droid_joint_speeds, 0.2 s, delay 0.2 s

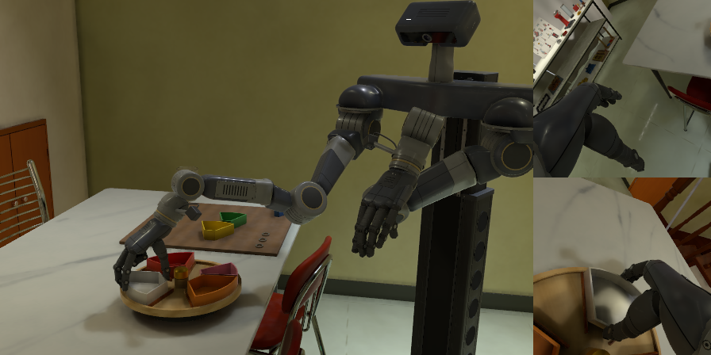R joints -4 62 39 48 -28 -64 -10, 715 -322 77, 1 1 -100, 97 -26 0, 83, tips 15 -1 125, 23 97 126, 7 97 126, -11 43 56, -22 42 51. L joints -49 65 48 110 -48 -106 -30, 493 144 243, 0 0 -100, -100 -1 0, 96, tips 15 12 123, 21 -106 124, 4 -106 125, -12 -107 122, -28 -104 102. Torso joints 582. Base. Camera 1372 729 627, -68 -69 -25, -71 70 1

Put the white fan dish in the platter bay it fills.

[0.00, 0.00, 0.00, 0.00, 0.00, 0.00, 0.00, 0.10, -0.002, -0.030, -0.001, 0.001, 0.020, -0.003, 0.000, 0.027, 0.000, 0.000, 0.000, 0.000, 0.000, 0.000, 0.000, 0.00, 0.00, 0.00, 0.00, 0.00, 0.00, 0.00, 0.00, 0.000, 0.000, 0.000, 0.000, 0.000, 0.000, 0.000, 0.000, 0.000, 0.000, 0.000, 0.000, 0.000, 0.000, 0.000, 0.000, 0.000, 0.000, 0.00]
